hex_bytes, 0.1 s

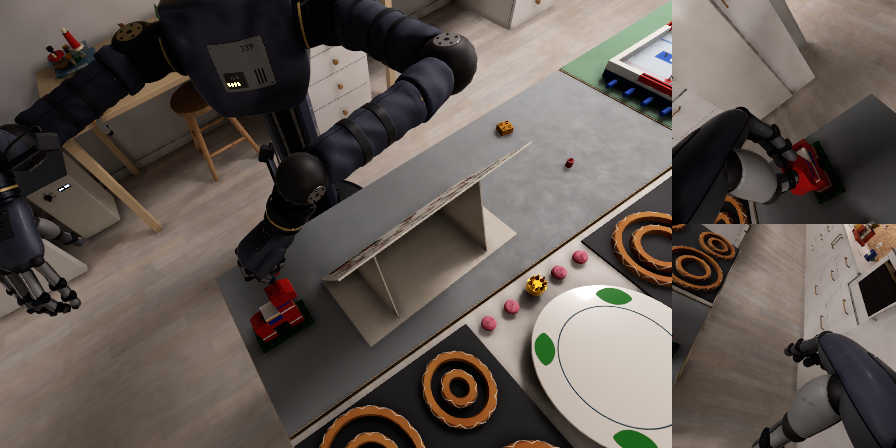R -504 462 263, 0 100 0, 29 0 -96, 96, tips 15 -12 123, 21 106 124, 4 106 125, -13 107 122, -28 104 102. L -221 585 307, -3 100 4, 87 0 49, 8, tips 15 -35 124, 23 -58 125, 7 -59 125, -10 -43 56, -22 -42 51. Base. Camera 796, -15 83 54, 98 17 0

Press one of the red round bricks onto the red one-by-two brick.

8008008008008008000008008008008008008008008008008008008008008008007DD79582D800800800FFF800800800800800800800800800800800800800800800800800800
